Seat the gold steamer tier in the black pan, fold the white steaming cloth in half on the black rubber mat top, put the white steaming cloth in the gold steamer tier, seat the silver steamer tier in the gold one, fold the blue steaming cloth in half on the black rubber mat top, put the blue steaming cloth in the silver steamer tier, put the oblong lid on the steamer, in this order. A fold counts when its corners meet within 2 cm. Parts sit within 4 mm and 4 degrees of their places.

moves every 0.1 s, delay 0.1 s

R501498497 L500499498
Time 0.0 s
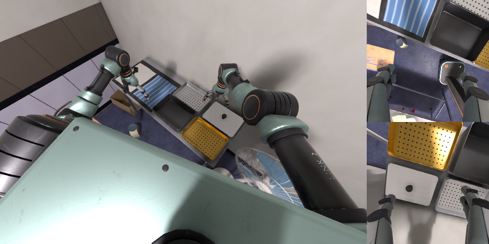C563 R551658366500600500407500537126t500425646i512574647m488574647e555567293 L431641367500600500593500463126t500575645i512426647m488426647e398599296

B500502500
B500507499
R500498496 B500514498
B500521497
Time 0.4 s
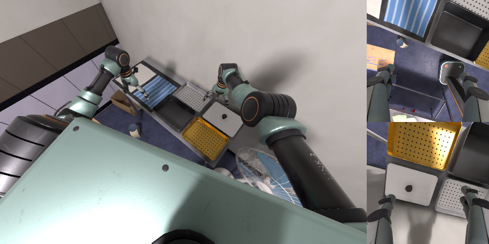C563 R550658366500600500407500537126t500425646i512574647m488574647e553568293 L430640367500600500593500463126t500575645i512426647m488426647e397599297

B499528496
L497500500 B499534496
B500540495
B500546494
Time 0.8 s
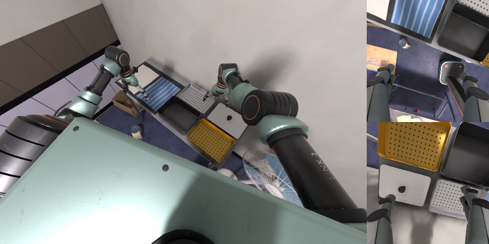C563 R550658366500600500407500537126t500425646i512574647m488574647e554567293 L431640367500600500593500463126t500575645i512426647m488426647e398599297

B499550493
B499554493
B500558493
B500563492
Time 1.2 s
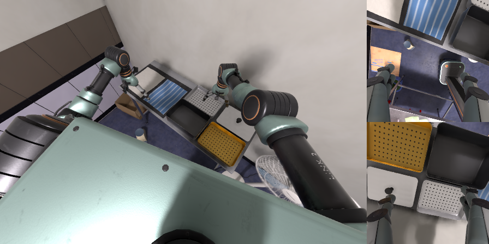C563 R550658366500600500407500537126t500425646i512574647m488574647e554567293 L431640367500600500593500463126t500575645i512426647m488426647e398599297

B499565491
B499567491
B500569491
B500568491
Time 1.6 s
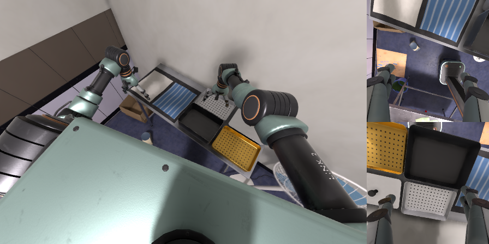C563 R551658366500600500407500537126t500425646i512574647m488574647e555567293 L431641367500600499593500463126t500575645i512426647m488426647e399599297

B499569491
B499568491
B500568491
B500565492
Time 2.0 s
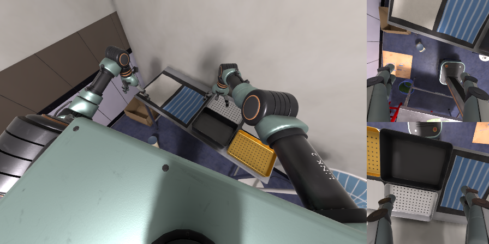C563 R551658366500600500407500537126t500425646i512574647m488574647e555567293 L431641367500600500593500463126t500575645i512426647m488426647e399600297

B499562492
B499558492
B500554493
B500550494
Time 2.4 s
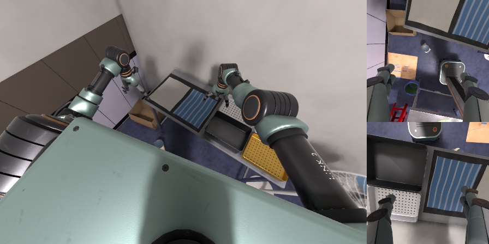C563 R551658366500600499407501537126t500425646i512574647m488574647e556567292 L432641367500600499593500463126t500575645i512426647m488426647e400600296

B500547494
B499539495
B499533495
B500527496
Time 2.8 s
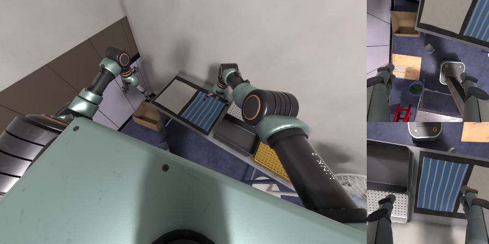C563 R552658366500600499407501537126t500425646i512574647m488574647e556567292 L432641367500600499593499463126t500575645i512426647m488426647e400600296

B500522497
B500515498
B500508499
hold
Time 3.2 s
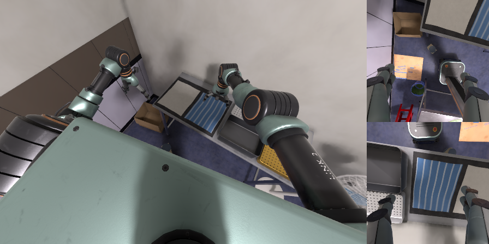C563 R552658366500600499407500537126t500425646i512574647m488574647e556567292 L432641367500600499593500463126t500575645i512426647m488426647e400600296

hold
hold
hold
hold
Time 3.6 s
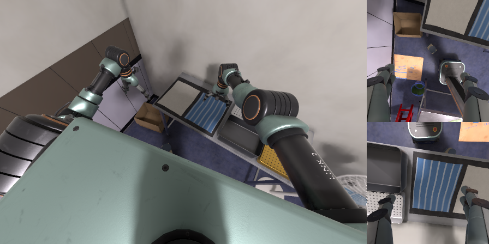C563 R551658366500600500407500537126t500425646i512574647m488574647e554567293 L431640367500600500593500463126t500575645i512426647m488426647e398600297

hold
hold
hold
hold
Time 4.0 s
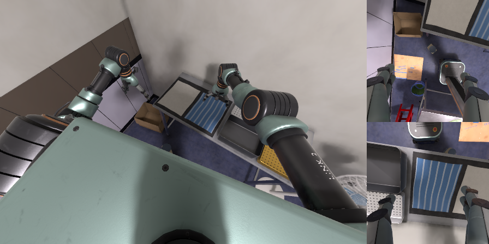C563 R551658366500600499407500537126t500425646i512574647m488574647e555567293 L431641367500600499593500463126t500575645i512426647m488426647e399599296

R512501499502504501500t500504500i500496500m500496500
R521504503503507501500t500512500i500488500m500488500e508524492
R525505503504508501500e508535488
R525505500504508501500t500510499i500489499m500489499e508528489
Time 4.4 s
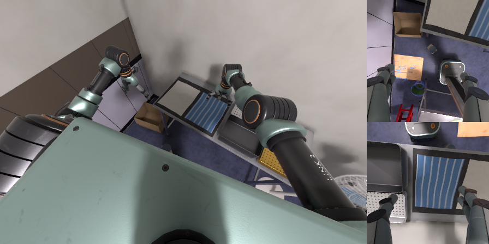C563 R558660368499600503411498545112t500435646i512564647m488564647e558575290 L431640367500600499593500463126t500575645i512426647m488426647e398599297

R519503496503506501500t500507499i500490499m500490499
R512502490503505501500t500506500i500489500m500489500
R510500486503505500500t500506500i500488500m500488500
R514501481503506500500t500506500i500487500m500487500
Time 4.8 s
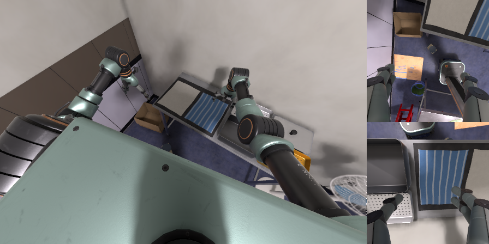C563 R564661366498600508415494552092t500443646i512551647m488551647e557591282 L431641367500600499593500463126t500575645i512426647m488426647e398599296

R518502478504508501500t500507500i500488500m500488500
R520503476504509502500t500508500i500488500m500488500
R516501483503507501500t500509500i500488500m500488500
R507500492t500509500i500488500m500488500
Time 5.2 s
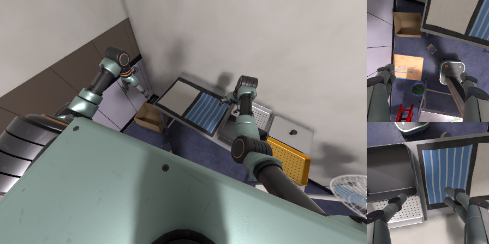C563 R572663358498599513422490561069t500451646i512537647m488537647e556604272 L431641367500600500593500463126t500575645i512426647m488426647e398600297

Rt500509500i500488500m500488500
Rt500509500i500494500m500494500
Rt500512500i500495500m500495500
Rt500512500i500496500m500496500
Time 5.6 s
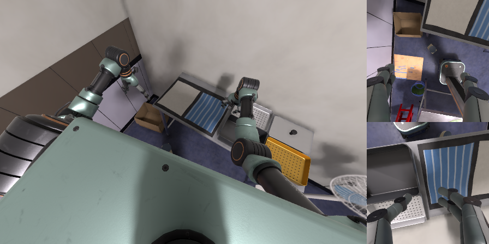C563 R572663357498599513422490562048t500462646i512527647m488527647e556605271 L431641367500600499593500463126t500575645i512426647m488426647e399600296

Rt500512500
R502498496t500504499i500495499m500495499
Rt500503500i500499500m500499500
R501498498t500505499i500496499m500496499
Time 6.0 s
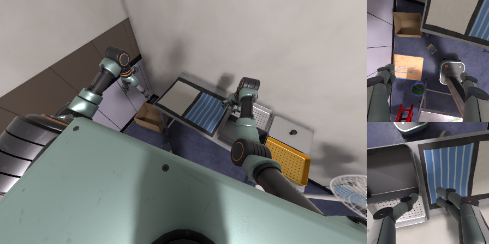C563 R572662357498599513422490562034t500472645i512523646m488523646e556605271 L431641367500600500593500463126t500575645i512426647m488426647e398600297

Rt500514497i500491498m500491498
Rt500501500i500499500m500499500
R501500497t500498501i500503501m500503501
R506500492501502500500
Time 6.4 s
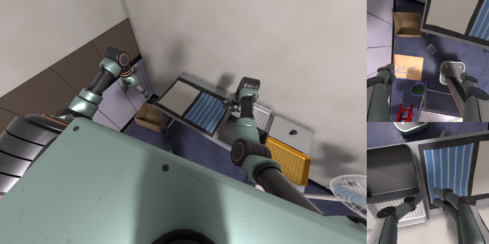C563 R572662357498599513422490562026t500477645i512520646m488520646e556605271 L431641367500600499593500463126t500575645i512426647m488426647e399600297

R513501485503506501500t500498501
R522503475505510502500
R529506466506513502500
R533507461507515502500
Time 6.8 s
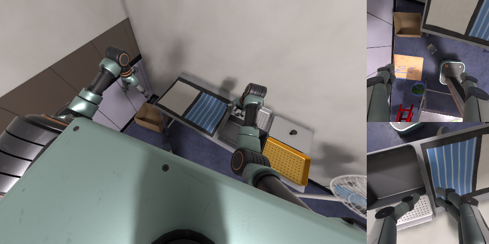C563 R581664347498598520432484571031t500475646i512523647m488523647e558614259 L431641367500600499593500463126t500575645i512426647m488426647e399600296

R534506461507515502500
R534506461507516502500
R534507461507516503500 L500499499
R535507461507516503500
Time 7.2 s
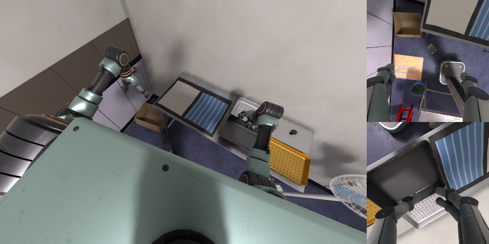C563 R596667331501595531451474583031t500475646i512523647m488523647e566623240 L431641367500600499593500463126t500575645i512426647m488426647e398600297

R535507461507516502500
R534507462507515502500
R533507462507515502500
R533507462507516502500
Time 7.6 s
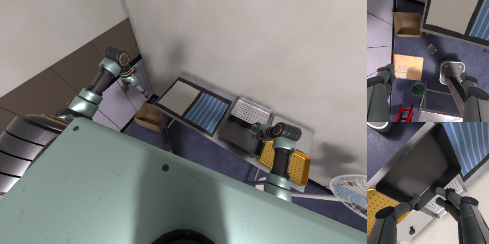C563 R611670315506592540473463589031t500475646i512523647m488523647e579624217 L431641367500600499593500463126t500575645i512426647m488426647e398600297

R533507462507515502500
R534507461507515502500
R533506462508516502500
R533507462508516503500
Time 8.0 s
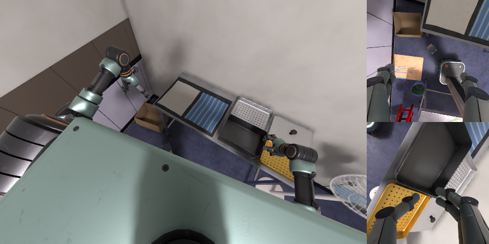C563 R626673299514587547496453588031t500475646i512523647m488523647e593616196 L431641367500600499593500463126t500575645i512426647m488426647e398600297

R532508463507515503500
R532512463507515502500
R530517463507515501500
R527522465507515502500
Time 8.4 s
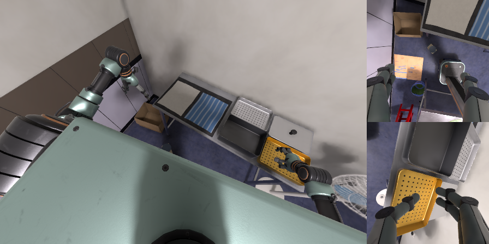C563 R640679283522582552518444581031t500475646i512523647m488523647e602604182 L431641368500600500593500463126t500575645i512426647m488426647e398600297

R526524466507515502500
R525526466506515502500
R524524468506514501500
R518518476505511501500
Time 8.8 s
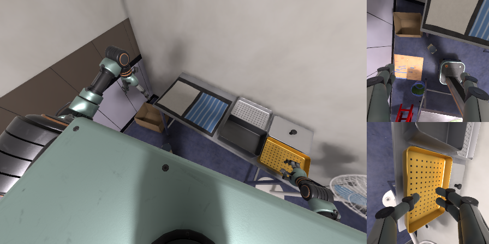C563 R652690269531578554536437569031t500475646i512523647m488523647e601602178 L431641368500600500593500463126t500575645i512426647m488426647e399600298

R511512484503507500500
R505506492501503500500
hold
hold
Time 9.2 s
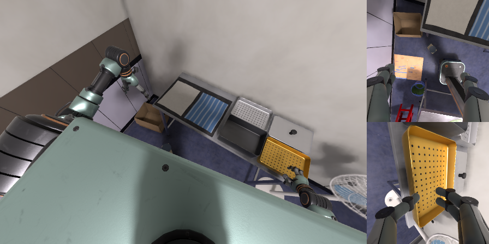C563 R655693265534577554541436565031t500475646i512523647m488523647e600603178 L431641368500600500593500463126t500575645i512426647m488426647e399600298

hold
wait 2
R499500500
hold
R499499500
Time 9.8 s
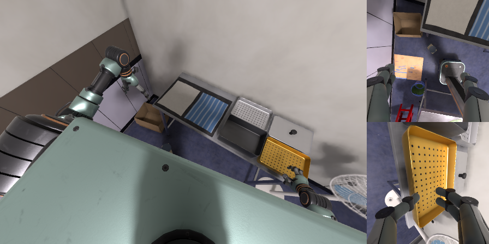C563 R655694265534577554541436565031t500475646i512523647m488523647e600603178 L431641368500600500593500463126t500575645i512426647m488426647e399600298

hold
hold
R500504499
R500510499
R500516499501501500500
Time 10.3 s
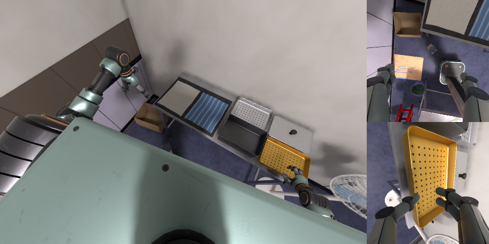C563 R655695265534577554541436565031t500475646i512523647m488523647e599605179 L431641368500600500593500463126t500575645i512426647m488426647e399600298

R500521499
R500523500
R499523500
R500520499
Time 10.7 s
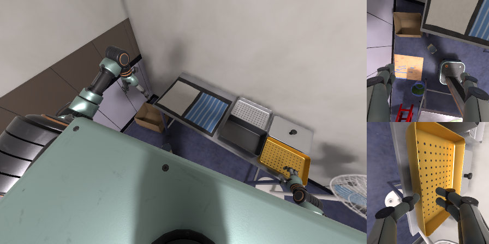C563 R655705265535576554541435564031t500475646i512523647m488523647e594612186 L431641368500600500593500463126t500575645i512426647m488426647e399600297

R500518498
R500513499
R500508499
hold
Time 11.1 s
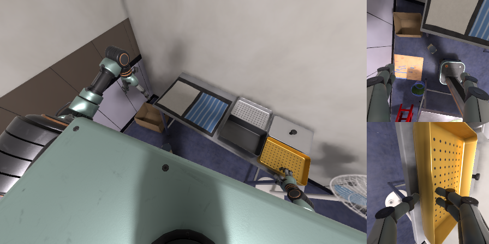C563 R655712265535576554541435564031t500475646i512523647m488523647e592615191 L431641368500600500593500463126t500575645i512426647m488426647e399600297

hold
R500500499
hold
hold
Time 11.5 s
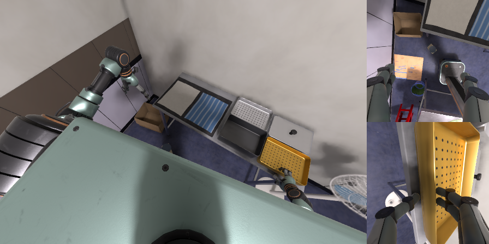C563 R655713265535576554541436564031t500475646i512523647m488523647e592615191 L431641368500600500593500463126t500575645i512426647m488426647e399600297

Rt500504500i500496500m500496500
Rt500505500i500495500m500495500
Rt500505500i500495500m500495500
Rt500505500i500495500m500495500
Rt500505500i500495500m500495500
